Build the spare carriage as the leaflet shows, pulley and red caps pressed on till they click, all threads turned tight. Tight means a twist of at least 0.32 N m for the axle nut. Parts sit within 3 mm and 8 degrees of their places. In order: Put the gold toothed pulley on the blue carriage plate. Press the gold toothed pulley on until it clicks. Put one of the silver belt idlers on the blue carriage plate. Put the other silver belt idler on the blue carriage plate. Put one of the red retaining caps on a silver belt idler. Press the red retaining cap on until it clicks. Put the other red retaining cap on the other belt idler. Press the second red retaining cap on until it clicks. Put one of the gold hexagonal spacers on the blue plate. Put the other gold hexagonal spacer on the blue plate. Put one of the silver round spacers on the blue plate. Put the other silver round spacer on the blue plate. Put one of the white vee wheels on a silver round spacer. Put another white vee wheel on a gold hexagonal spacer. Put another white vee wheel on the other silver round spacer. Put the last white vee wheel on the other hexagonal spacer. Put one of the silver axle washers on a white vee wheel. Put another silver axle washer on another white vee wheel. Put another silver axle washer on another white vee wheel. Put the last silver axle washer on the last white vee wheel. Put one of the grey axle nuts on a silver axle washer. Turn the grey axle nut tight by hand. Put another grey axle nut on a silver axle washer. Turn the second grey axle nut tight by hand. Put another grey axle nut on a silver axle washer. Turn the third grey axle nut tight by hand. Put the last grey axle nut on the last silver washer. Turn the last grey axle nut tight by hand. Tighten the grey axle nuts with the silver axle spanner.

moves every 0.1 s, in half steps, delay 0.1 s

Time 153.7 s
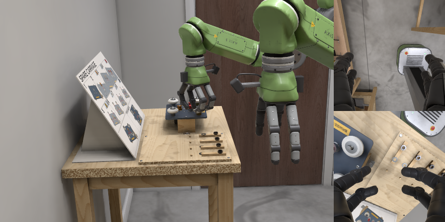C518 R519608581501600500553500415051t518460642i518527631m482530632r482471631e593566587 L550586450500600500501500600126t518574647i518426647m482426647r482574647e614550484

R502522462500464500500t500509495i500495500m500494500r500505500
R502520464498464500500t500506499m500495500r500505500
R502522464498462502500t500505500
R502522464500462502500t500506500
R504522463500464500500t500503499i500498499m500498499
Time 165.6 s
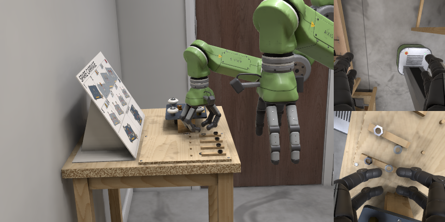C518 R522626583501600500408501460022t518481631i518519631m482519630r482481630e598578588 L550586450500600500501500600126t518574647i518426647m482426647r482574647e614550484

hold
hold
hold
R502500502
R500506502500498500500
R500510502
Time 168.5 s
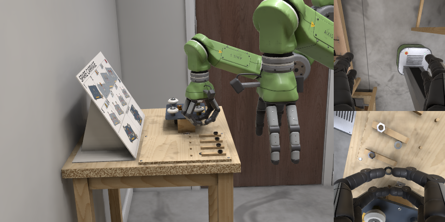C518 R522619586500600500408500460009t518487631i518512631m482507629r482493628e597577588 L550586450500600500501500600126t518574647i518426647m482426647r482574647e614550484

R500432580500496498500
R502452594502496498500
R502474600502496500500
R500494600500494500500
R500506599
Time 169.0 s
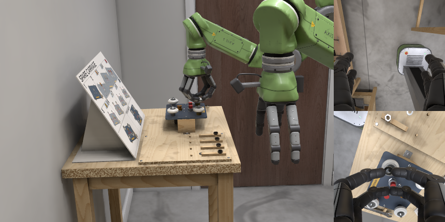C518 R522606605500600500410499457009t518487631i518512631m482507629r482493628e593571595 L550586450500600500501500600126t518574647i518426647m482426647r482574647e614550484

R502512598502496500500
R502512594502496500500
R503510586502496500500
R503506568
R502504540500498502500
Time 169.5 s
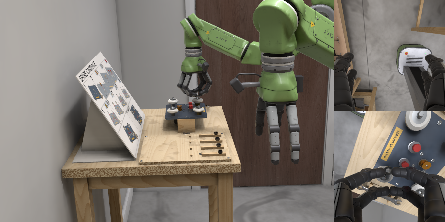C518 R521609630500600499411500454009t518487631i518512631m482507629r482493628e590570604 L550586450500600500501500600126t518574647i518426647m482426647r482574647e614550484

R502500518
hold
R502498500502500500500
hold
hold
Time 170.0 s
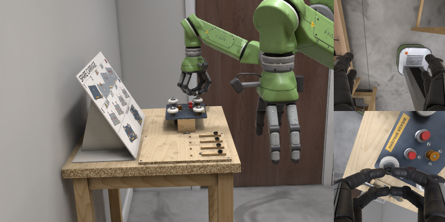C518 R521610636500600500412500453009t518487631i518512631m482507629r482493628e589570607 L550586450500600500501500600126t518574647i518426647m482426647r482574647e614550484

R502500500
R502502498
R502504498
R502506498
R502508500
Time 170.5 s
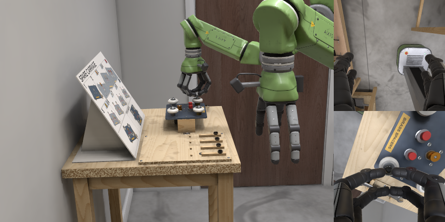C518 R521611636500600500412500453009t518487631i518512631m482507629r482493628e589570607 L550586450500600500501500600126t518574647i518426647m482426647r482574647e614550484

R502510500
R502510500
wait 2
Rt500503499i500496498
R502500500500502500500t500501499i500498499m500499500r500501500
Rt500499500i500501500m500501500r500499500
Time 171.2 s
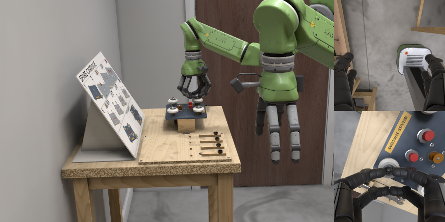C518 R521613636500600500412500453009t518487631i518512631m482507629r482493628e589571606 L550586450500600500501500600126t518574647i518426647m482426647r482574647e614550484

hold
Rt500498500i500503500m500502500r500498500
R502500498t500497500i500504500m500503500r500497500
R501494490500492500500t500494500i500507500m500507500r500493500
R500486476500480500500t500493501i500507500m500509501r500491501
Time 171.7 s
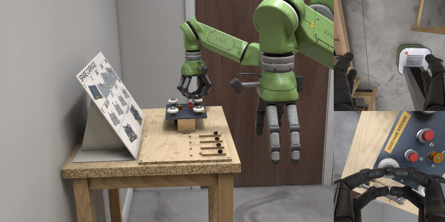C518 R521613636500600500411500453012t518485630i518513630m482509629r482491629e589571606 L550586450500600500501500600126t518574647i518426647m482426647r482574647e614550484

R493476450500460500500t500497500i500504500
R490470425500440500500
R489472409500426500500t500502500m500502501r500498501
R490480401500420500500i500499500
R489490397500418500500m500501501r500499501
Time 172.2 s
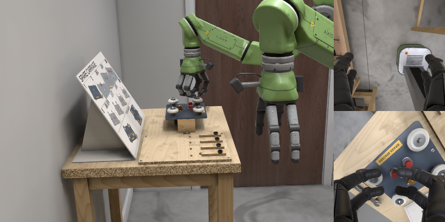C518 R519608621500600500438500421023t518480630i518519630m482517630r482483630e590569601 L550586450500600500501500600126t518574647i518426647m482426647r482574647e614550484

R491498394500418500500
R493508394500418498500
R495516396498418498500
R497524398498418500500e507496467 Le498502500
R501530395498418500500
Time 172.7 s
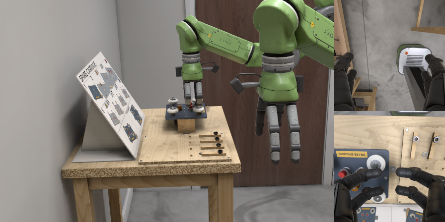C518 R517608593501600501509501400021t518481631i518518630m482518631r482482631e590568591 L550586450500600500501500600126t518574647i518426647m482426647r482574647e614550484

R501534397498420502500
R504538399498420500500
R504538401498418500500
R506540401498418502500
R508540403498420502500
